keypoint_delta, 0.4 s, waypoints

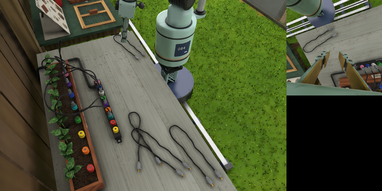R -113 738 1029, -16 99 6, -3 6 -100, 42. Camera 930, 0 79 62, 100 0 0

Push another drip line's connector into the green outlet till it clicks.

R479534538610501460575491466
